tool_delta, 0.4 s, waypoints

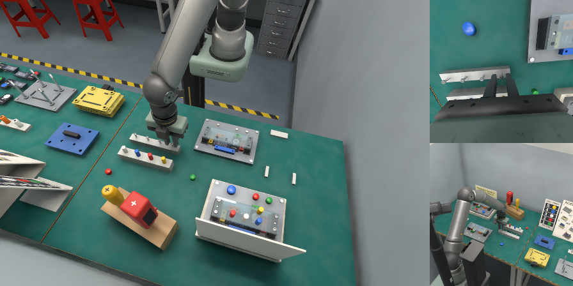R -120 565 380, 0 100 0, 96 0 -27, 19. Base. Camera 1440, 3 83 56, 100 -4 0

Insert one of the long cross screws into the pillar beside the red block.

R500500501500500500500 B500500500
